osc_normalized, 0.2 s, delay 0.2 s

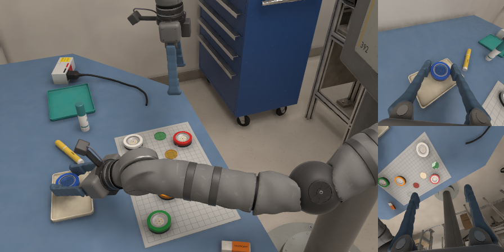R 581 -84 199, -7 2 -100, -17 -98 0, 124. L 864 116 49, 75 -43 -50, -50 -87 0, 53. Camera 631 710 692, -8 -76 -64, -99 10 0

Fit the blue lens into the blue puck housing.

[0.000, 0.000, 0.000, 0.000, 0.000, 0.000, -1.00, -0.012, 0.014, -0.060, 0.000, 0.000, 0.000, 0.30]
